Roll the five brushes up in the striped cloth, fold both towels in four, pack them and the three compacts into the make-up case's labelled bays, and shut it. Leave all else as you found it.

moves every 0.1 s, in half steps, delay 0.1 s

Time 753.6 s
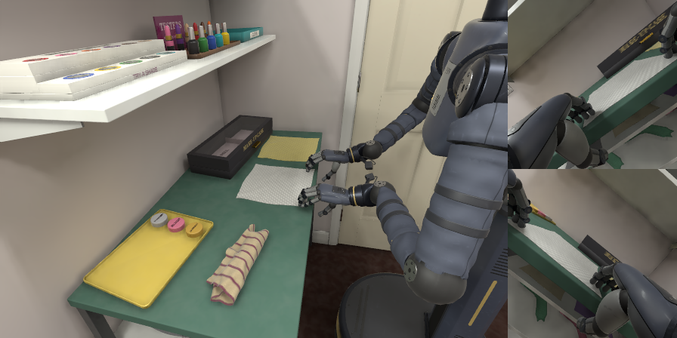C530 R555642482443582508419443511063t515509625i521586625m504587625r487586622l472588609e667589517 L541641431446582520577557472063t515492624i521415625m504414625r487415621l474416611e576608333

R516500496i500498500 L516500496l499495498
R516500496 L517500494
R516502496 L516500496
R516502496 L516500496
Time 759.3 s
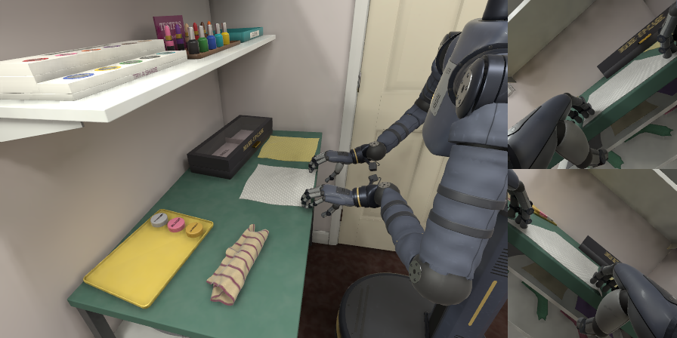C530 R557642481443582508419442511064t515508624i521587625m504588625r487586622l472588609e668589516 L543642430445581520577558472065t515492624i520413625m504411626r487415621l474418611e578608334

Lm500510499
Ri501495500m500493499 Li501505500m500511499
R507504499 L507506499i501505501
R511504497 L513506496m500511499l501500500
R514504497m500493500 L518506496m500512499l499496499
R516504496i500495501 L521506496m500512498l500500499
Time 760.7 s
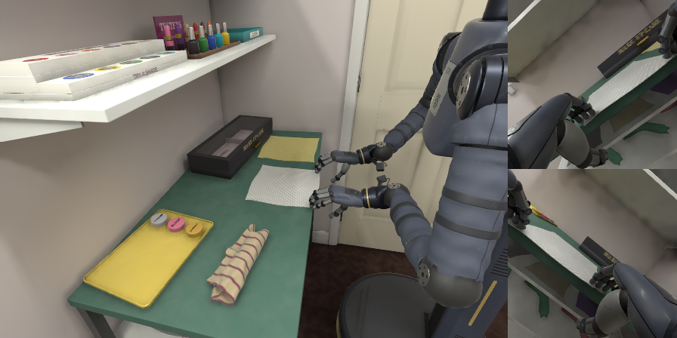C530 R563642479442581508419442511062t515508624i521585626m504585625r487586622l472588609e672587516 L549642428445581520576558472063t515492624i521414626m504414625r487415621l473416611e582609332

hold
Ri500498500m500493499
Ri500495500m500494499r500499500l500499500 Lt500499500m501510499r500501500l499495499
R503502500500498500500t500505500i500494500m500498500r500495500l500495500 L504504499499500499500t500495500i500506500m500503500r500505500l500500499
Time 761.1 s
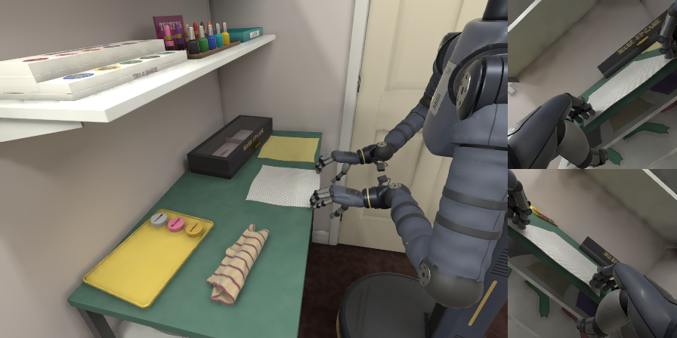C530 R563642479442581508419442511060t515508624i521583625m504585625r487586622l472588609e672587516 L549642428445581520576558472063t515492624i521415626m504414625r487415621l473414610e582609332

R500496500500494503500m500499500l500495500 L503498500501500501500i500505500m500501500
R494492503500492506500m500501500r500495500l500495500 L497494500501500504500t500495500r500505500l500503500
R487488504501490507500t500504500i500495500m500501500r500495500l500495500 L490492501503500506500t500496500i500505500m500499500r500505500l500504500
R484490504500490508500t500504500r500495500l500495500 L486490503503500508500t500496500i500505500r500505500l500505500
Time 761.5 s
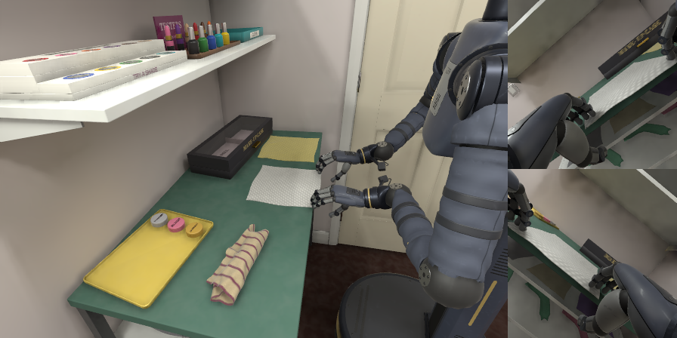C530 R563641479440580506420440508053t515513625i521577625m504584625r487581622l472582609e673586517 L549641428444580520575560473056t515487624i521419626m504415625r487419621l473414609e582609332

R484492504500490508500t500504500i500495500r500495500l500495500 L484490504503500508500t500496500i500505500r500505500
R486492506500490508500t500504500i500496500r500495500l500495500 L484492504503500508500t500496500i500505500r500505500l500504500
R486492506500490508500t500504500i500496500r500494500l500495500 L486492503503500508500t500496500i500506500r500504500l500504500
R489492506500490508500t500504500i500496500r500494500l500495500 L487494501504500507500t500496500i500506500r500505500l500504500
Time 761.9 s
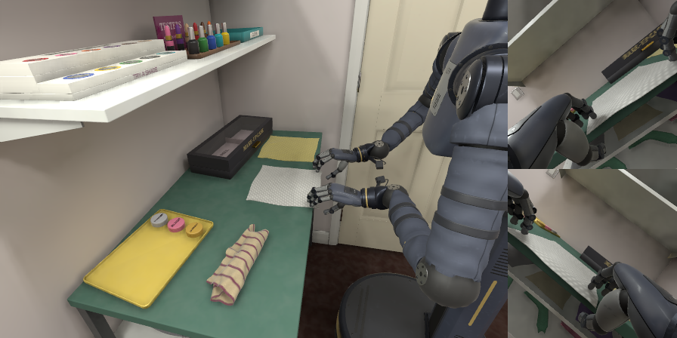C530 R560639480435576502424435502046t515517625i521572625m504585625r487575622l472576609e672585518 L546639429439576522572565474049t515483624i521424626m504414625r487425621l473419609e581608332

R492494503499490510500t500504500i500496500r500494500l500495500 L492494500503500508500t500496500i500506500r500504500l500504500
R496496501499488510500t500504500i500496500r500494500l500495500 L494494500503500508500t500496500i500506500r500504500l500504500
R497496500499488510500t500505500i500496500r500494500l500495500 L497496500503500508500t500496500i500506500r500504500l500504500e492498503
R497496503500488508500t500505500i500496500r500494500l500495500 L496496501504500510500t500496500i500506500r500504500l500504500
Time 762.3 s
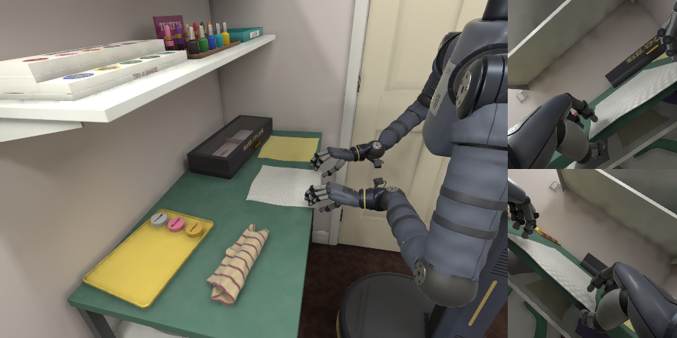C530 R557637481430571495429430495039t515522625i521566625m504585625r487567622l472569609e671584520 L543637429434571524567570476040t515478624i521433626m504414625r487431621l473425609e579608333

R494494503500488508500t500505500i500496500r500494500l500495500 L494496500503500508500t500496500i500506500r500504500l500505500
R496496501499488507500t500505500i500496500r500494500l500495500 L496496499501500507500t500496500i500506500r500504500l500505500
R499496501500490506500t500505500i500496500r500494500l500495500 L499496499501500504500t500496500i500506500r500504500l500505500
R501498501500490503500t500505500i500495500r500494500l500495500 L501498499t500496500i500506500r500504500l500505500
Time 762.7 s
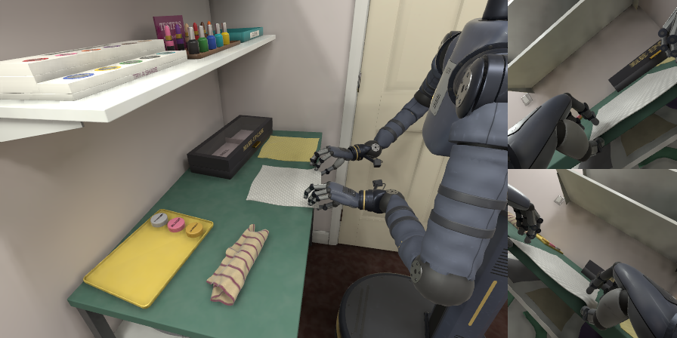C530 R557636481427567489434426490030t515528625i521562625m504585625r487559622l472563609e668582522 L542636430430567525563574477032t515473625i521440626m504414625r487436621l473431609e578608333

R501498501499492501500t500505500i500495500r500494500l500495500 L501498499501500501500t500496500i500507500r500504500l500505500
R501498501499492501500t500505500i500495500r500494500l501494500 L501498499t500496500i500507500r500504500l500505500
R501498501500492503500t500505500i500495500r500494499l501494500 L501498499500500503500t499496500i500507499r500504500l500506500
R501498504500492503500t500505500i500495500r500494499l500494500 L501498499501500504500t499496500i500507498r500504500l500505500
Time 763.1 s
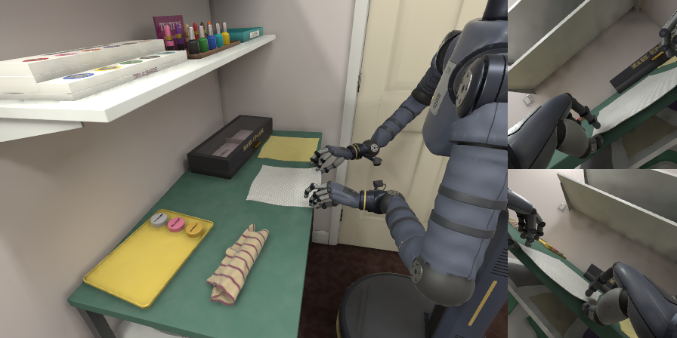C530 R557635481426566484436425486022t515533625i521556626m504585625r487552622l472557609e666579525 L543636429429566525562575478023t516469625i521447626m504414625r487441621l472437609e578608333

R501498504499492501500t500506500i500494500l500495500 Lt500496500r500504500l500506500
R500498503499494501500t500506499i500494499l500495500 L500498500t500495500r500505500l500506500
Rt500506499i500493498 Lt500495500r500505500l500506500
R499498499t500507499 Lt500494500r500505500l500506500
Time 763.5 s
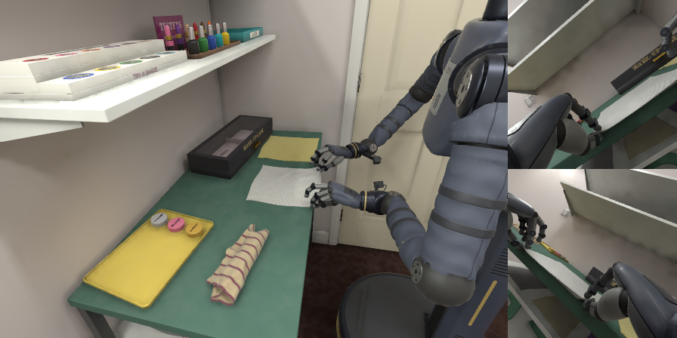C530 R557635482426564480438424484016t515538625i521553626m504585625r487547621l472551610e665578526 L543635429428565526561576478018t515465625i522452625m504414625r487445621l472443609e578608333

Rt500504499i500496499r500509501l499505500 L500498500t500494499r500505500l500506500
Rt501515495i499490497m500496500r500514500l500515500 Lt500493499r500505500
Rt502525489i498484494m500493499l500514500 Lt500491499i499500500
R499500501t504531486i498481492m500491499l501509500
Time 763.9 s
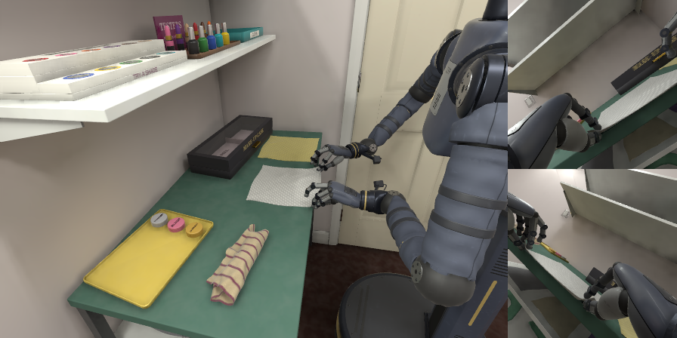C530 R557635481426564480438424483015t515538625i521553626m504585625r487554622l472554610e665578526 L543635429428565526561576478016t515463625i522450625m504414625r487451622l472450610e578608333

Rt504530486i498480491r500502500
Ri499479491m500496499r500499500l500499500 Li499503499m500501500r500491501l500494500
Rt505529487 Lt502485494i499510496m500504499r500485500l501485500
Rm500498500l500498500 Lt504475489i498516494m500507499
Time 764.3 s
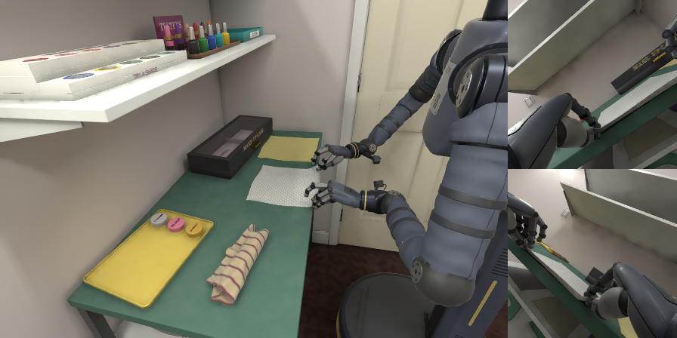C530 R557635481426564480438424483003t512547623i523553627m504576624r487560621l472562609e665578526 L543635429428565526561576478013t514459626i521447626m504414625r487449622l472449609e578608333

R501498501t507522489 L499500499t504470485i498519492m500508499
Rt509516492r500499500
Rt506508496m500499500l500499500 Lt507472487i500520491m500504499r501500500l499500500
Lm500502500r500501500l500501500
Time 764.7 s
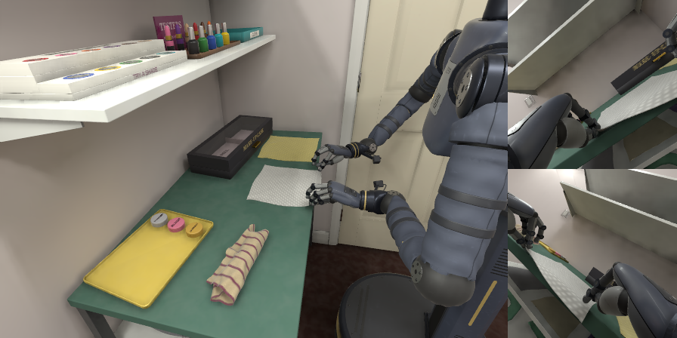C530 R557635482426564480438424483000t511561616i522544623m504574624r487559621l472561609e665578526 L543635429428565526561576478001t512452623i522450625m504422624r487439621l473436610e578608333

Rt504485508i499503501m500497501r500496500l500494500 Lt507483492m500502500r500502500l500502500
Rt504483507i499507502 Lt507489495i498510495
Rm500497501r500496500l500494500
Rt505490503m500496500r500496500
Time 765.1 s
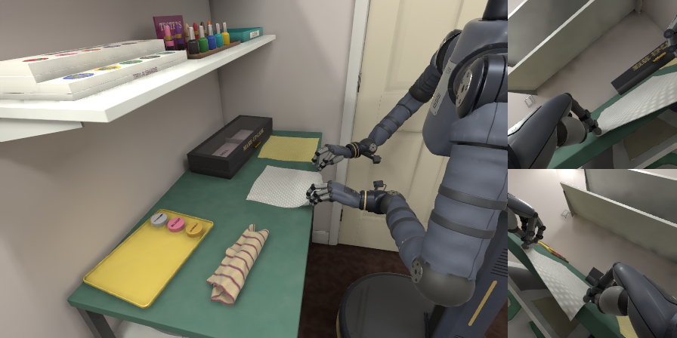C530 R557635482426564480438424483000t510553621i521546624m504572625r487556621l472556610e665578526 L542635429428565526561576478000t510439618i521457623m504424624r487440621l473438610e578608333

Rt505492503m500495500r500496500 Lt507487494m500501500
Rt504493503i501505502m500495500
R503500500t504484503i502513503m500492500r500508500l500507500 Lt507488494
R511502500t504476502i502522502m500502500r501514500l500516500 Lt507498499i498505497m500502500r500498500l500498500
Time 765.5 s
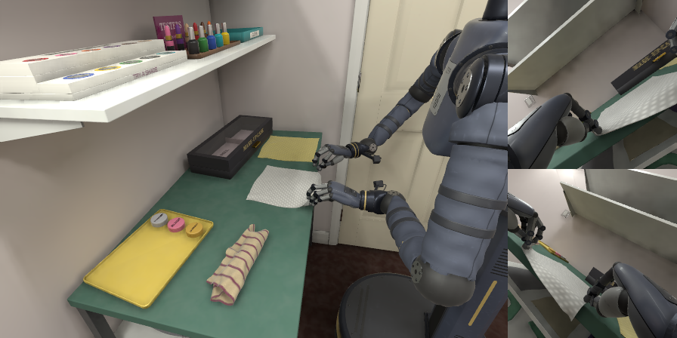C530 R557635482426564480438424483000t510550621i520546623m504567625r487552621l472553610e665578526 L543635429428565526561576478000t510440619i522456623m504425624r487440621l473439610e578608333

R520506500t503470502i503531502m500512500r500524501l500523500 L499498501t505516504i500490501m500504501r500494500l500494500
R525506500t502472500i500527500m500515500r500524500l500520500 L497498503t504527505i500479502m500506501r500491500l500492500
R525506500t501481500m500514500l500513500 L497498503t503534505i501477503l500493500
R525508500m500508500l501509499 L499498501t506535505i500477503
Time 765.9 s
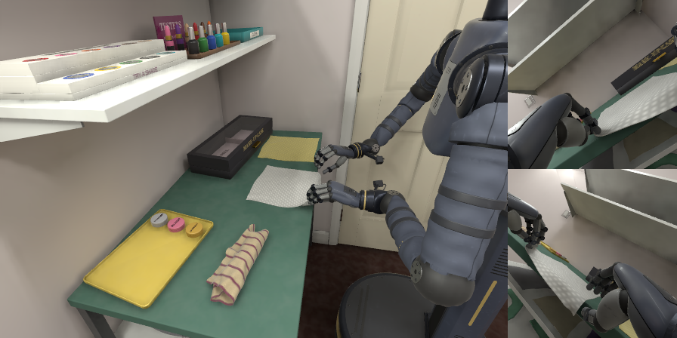C530 R561635482426564480438423483044t514518624i523578626m504576625r487578622l472577610e667576527 L542635430428565526561576478000t510453621i521448623m504430625r487434621l473432610e578608333

R524508498t501497501i499502500l501506499 L499496501t505521501i499486500
R517508497 L497496503t502505500i499495500
R507510496i499500500l500502500 L497498503t500497500i500500501
R501510496 L497498503
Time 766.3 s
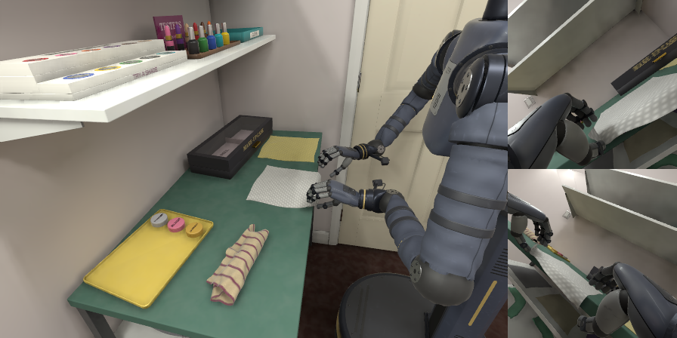C530 R565637482426564480438424483056t515511624i522582626m504582625r487582621l473584609e669575527 L542634430428565526561576478034t516479624i521429625m504432625r487431621l473430610e578608333

R500510494 L497498503i500502500
R501510493 Lt499499500
R503510494 L501500501
R503510494
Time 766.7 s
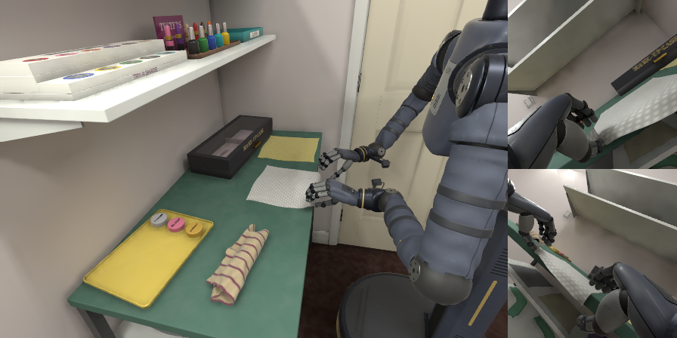C530 R566639480426564480438423483055t515512625i521582626m504582625r487582621l473585609e668577526 L541634431428565526561576478028t515475624i521432625m504432625r487431622l473430610e578608334

R500510494
R491508492
R483506489
R477504489
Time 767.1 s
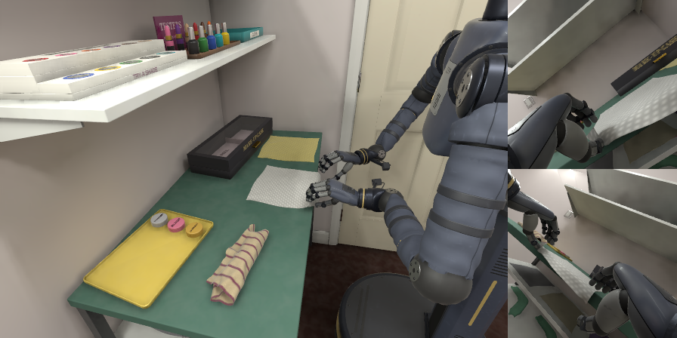C530 R565641479426564480438423483055t515512625i521582626m504582625r487582621l473585609e667579525 L542634431428565526561576478028t515475624i521432625m504432625r487431621l473430610e578608334

R476502487
R477500489
R477496492
R479496493
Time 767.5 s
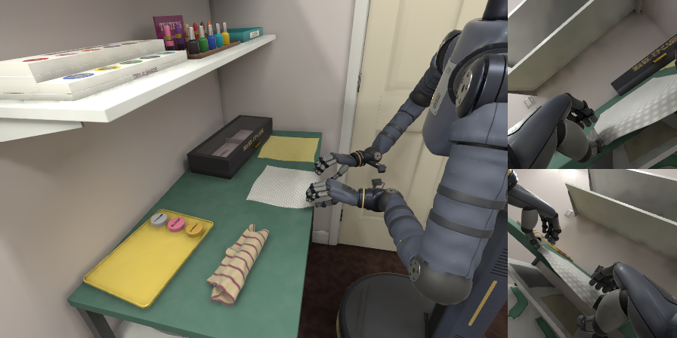C530 R560642476426564480438424483055t515512625i521582626m504582625r487582621l473585609e664583523 L542634431428565526561576478028t515475624i521432625m504432625r487431622l473430610e578608334

R480498494
R482498493
R483498494
R490500496
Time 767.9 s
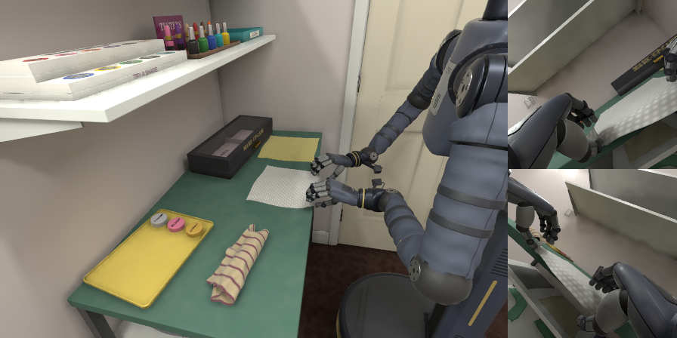C530 R556641475426564480438424483055t515512625i521582626m504582625r487583621l473585609e662584522 L542634431428565526561576478028t515475624i521432625m504432625r487431622l473430610e578608334

hold
R500500500
hold
R500498500t500504500i500496500m500496500r500496500l500496500 Lt500497500i500504500m500504500r500504500l500504500
R500494500i500495500m500495500r500495500l500495500 L499502499497500492500t500496500i500505500r500505500l500505500
R501488499t500505500i500495500m500495500r500495500l500495500 L497502497496500484500t500496500m500504500r500505500l500505500
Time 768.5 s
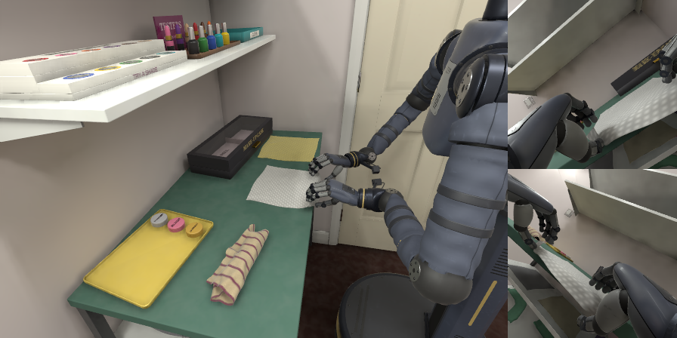C530 R554641475426564480438424483054t515512625i521582626m504581625r487582621l473584609e662585522 L542634431428565526561576478027t515475624i521432625m504432625r487432622l473430610e578608334

R501486499t500505500i500495500m500495500r500495500l500495500 L499502496493500482500t500496500i500505500m500504500r500505500l500506500
R501486499i500494500m500495500r500495500l500495500 L500502497493500482500t500496500i500505500m500504500r500505500l500506500
R501488501t500504500i500494500m500495500r500495500l500495500 L500504497496500487500i500505500m500504500r500505500l500506500
R501492501t500505500i500494500m500495500r500495500l500495500 L503504497499500496500t500496500i500505500m500505500r500505500l500506500
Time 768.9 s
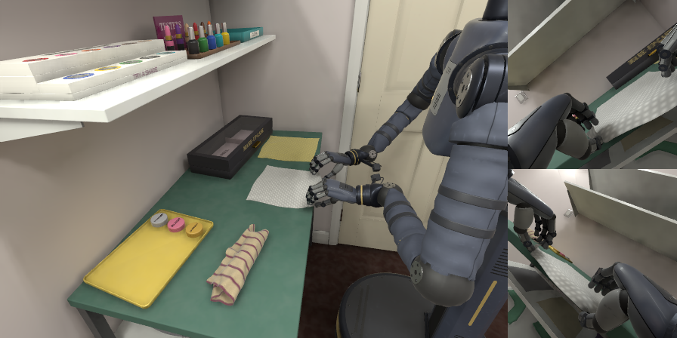C530 R555638474426564480438424483042t515518625i521575626m504575625r487575621l472577609e663584522 L541635430437574523570567475016t515470624i521439625m504438625r487439622l472438610e578608333

R501494501t500505500i500494500m500495500r500495500l500495500 L503502497t500496500i500505500r500505500l500506500
R501494501t500505500i500494500m500495500r500496500l500495500 L504500496t500496500i500505500m500505500r500505500l500506500
R501494501t500506500i500494500m500495500r500495500l500495500 L504500496500500503500t500496500i500505500m500505500r500505500l500506499
R501494501t500506500i500494500m500495500r500496500l500495500 Lt500496500i500506500m500505500r500505500l500506499
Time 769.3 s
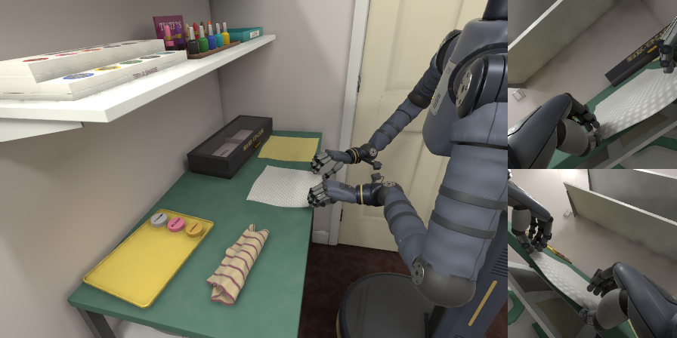C530 R555637475426564480438424483030t515523625i521567626m504569625r487569621l472571609e663583523 L542635429438575522571566475007t515465624i521445626m504443625r487445622l472445610e578608332

R501494501t500506500i500494500m500495500r500496500l500495500 Lt500495500i500506499m500505500r500505500
R501496501t500506500i500494500m500495500r500496500l500495500 Lt500494500i500507499m500506500r500505500
R503498500t500506500i500494500m500495500r500496500l500495500 L500498500501500501500t500493499m500507499r500504500
R503498500501500499500t500506500i500494500m500495500r500495500l500495500 Lt500495499i500503499m500505499
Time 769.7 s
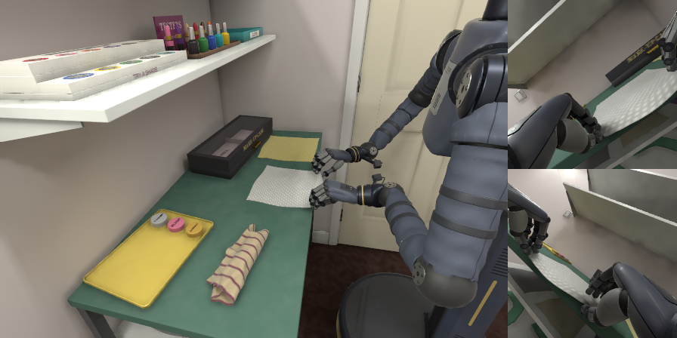C530 R555636475426564480438424483015t515531625i521559626m504562625r487564621l472564609e664582523 L542635429437575522570567475002t515465626i521449626m504447627r487451622l472451609e579608332

R501498501t499506500i500493500m500495500r500495500l500495500 Lt501485496i499506498m500505497
R500498503500500497500t499506499i500493499m500495500r500495500l500495500 L500500500501500501500t502478492i499510496m501506497
R500498503t500506500i500493499m500495500r500495500l500495500 Lt503471487i498513494m501507496
R501498501501500499500t500506500i500494499m500495500r500495500l500495500 L501500499500500503500m501508496
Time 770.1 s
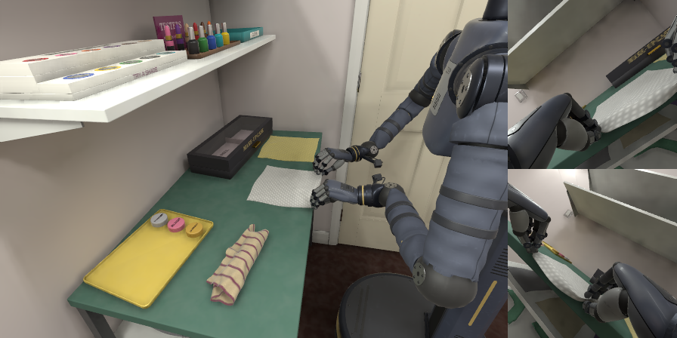C530 R556635476427566480436425483002t515537625i521552626m504556625r487558621l472558609e664581524 L542635429436574523569568475000t514459625i521453625m504450626r487453622l472451609e579608332

R501498501501500499500t500506500m500495500r500495500l501494500 Li497513494
R501498501500500497500t500509499m500494500r500495500l501494500
R501498501t500505498i500497499m500493499r500495500l501495500 Lt504479490i496511495
Rt501512496i499494498m500497498r500494500 L500498500501500501500
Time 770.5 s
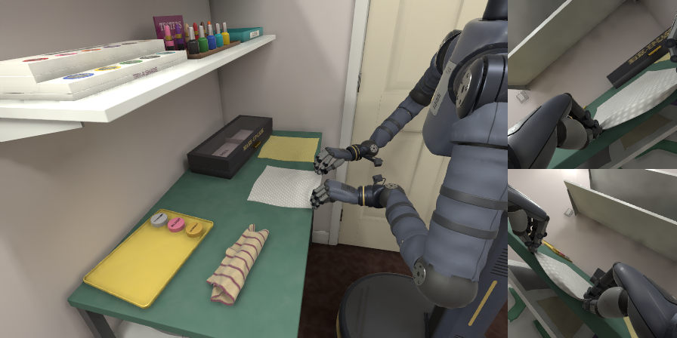C530 R556635476428567481436426483000t515537626i521551626m504552627r487553622l472552609e665581524 L543635429436573523569568475000t513454623i522455624m504450626r487453622l472451609e579608332

R500498500t502522492i499488495m500494496
R500496500t503532487i498484493m501493495 L500500500500500503500i499512494
Rt503533486i498483492
hold
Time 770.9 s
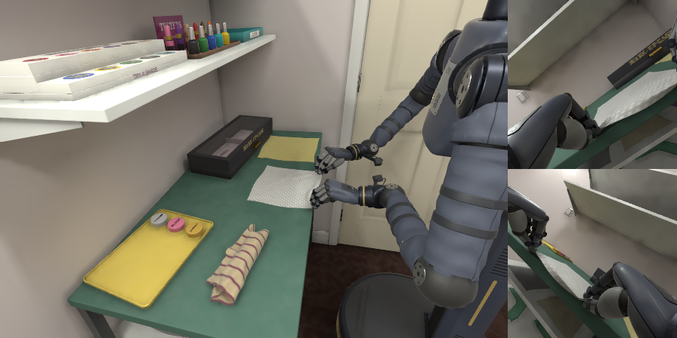C530 R556635476428567481435426483000t515538626i522551626m504551626r487547622l473549609e665580524 L543635429435572524568569476000t512453622i520455624m504449626r487453622l472451609e579608332

hold
Rm500492496 Li497510495
R499498501501500499500 L499496499
R497488503i500481492 L496488499500500497500
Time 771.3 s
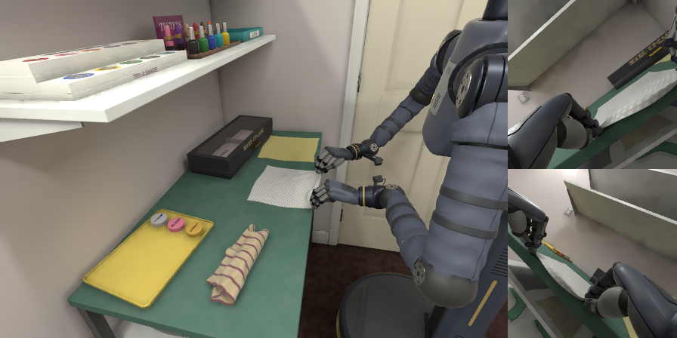C530 R556635476428567481435426483000t514539626i519552626m505551626r487547622l473549609e665580524 L542635429434572523568570476000t513452622i522455624m504449626r487453622l472451609e579608332

R496478504501500496500 L492478500
R492472506501500493500 L486470503500500497500
R486468509501500493500 L482468504497502497500e479496502
R482468507501502496500 L476468507
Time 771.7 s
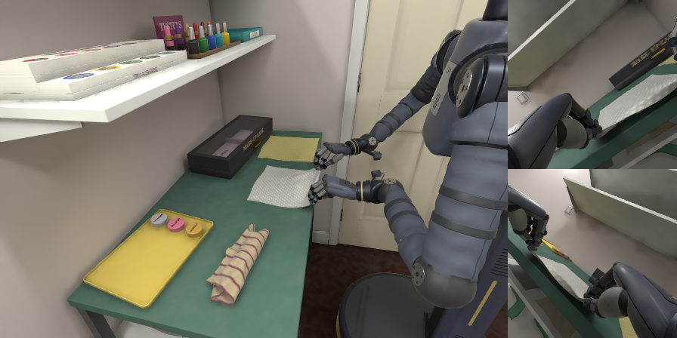C530 R555630477431570481433428482000t515539626i521551626m505551626r487547622l473549609e666579525 L540630429436573523569568475000t513452622i522455624m504449627r487453622l472451609e578607331

R477470506501502496500e507510490 L475470509500502497500
R477474506500502497500e503512489 L475474509500504497500
R480478506501504499500e497508494 L477480506500504500500
R483486506 L482488504
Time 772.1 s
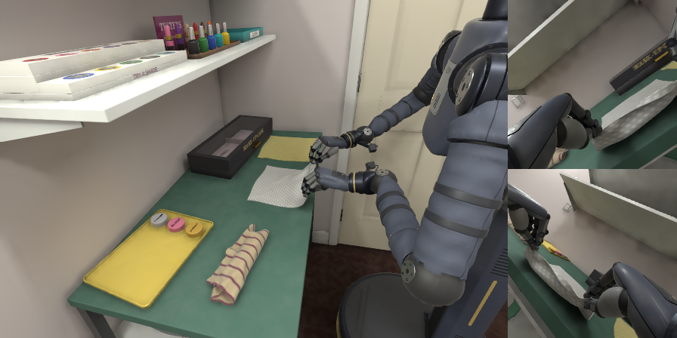C530 R550624479432572483430430483000t515539626i522551626m505551626r487547622l473549609e667580524 L535624431438575524569567473000t513452622i522455624m504449627r487453622l472451609e573606332

R487492504500502500500 L487492504500502500500
hold
L499498501
hold
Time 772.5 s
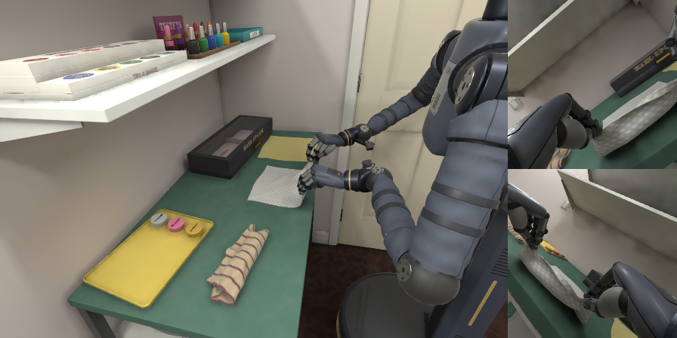C530 R548623479432572484430430483000t515539626i522551626m505551626r487547622l473549609e666580524 L533623432438575525569567472000t513452622i522455624m504449627r487453622l472451609e571605332

R500500500
R500496500 L500498500
R500484500e500486500 L500486500e500486500
R500468500e500468500 L500468500e500468500
R500456500e500456500 L500454500e499456499
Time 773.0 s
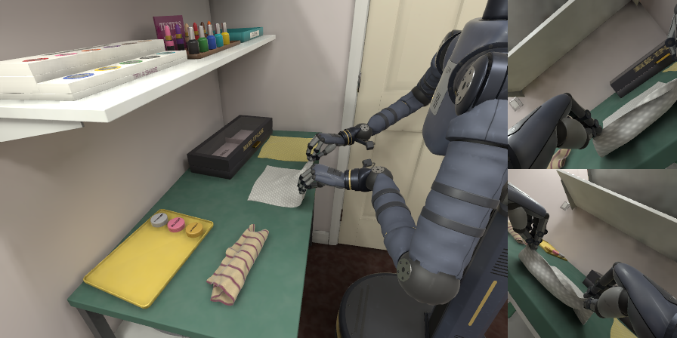C530 R548621480432572484430430484000t515539626i522551626m505551626r487547622l473549609e666579524 L533621432438575525569567472000t513452622i522455624m504449627r487453622l472451609e571605332

R500450500e500452503 L501450499e499456499
R500452500e500454503 L501454499e500458500
R500464500e500462497 L500464500e501458499
R500480500e501476496 L500480500e500470500
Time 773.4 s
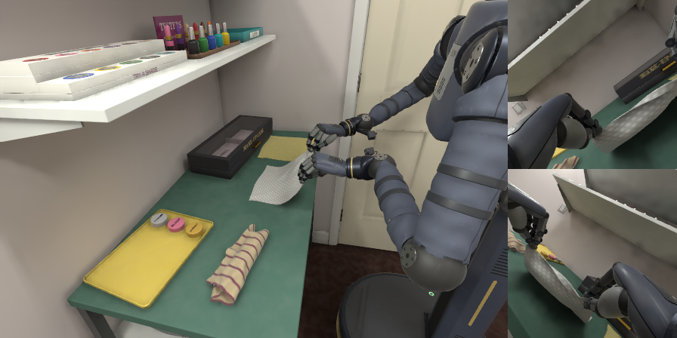C530 R548611480432572484430430484000t515539626i522551626m505551626r487547622l473549609e666570525 L533611432438574525569567472000t513452622i522455624m504449627r487453622l472451609e571595332

hold
hold
hold
R500500500
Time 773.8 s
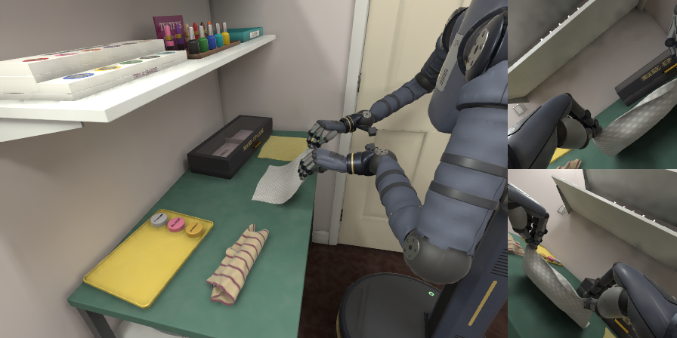C530 R548609479432572484430430483000t515539626i522551626m505551626r487547622l473549609e666567524 L533609432438574525569567472000t513452622i522455624m504449627r487453622l472451609e571592332

hold
R496490501 L494490500
R486476506500500497500 L487476501
R477458509501502496500 L479462502499502499500
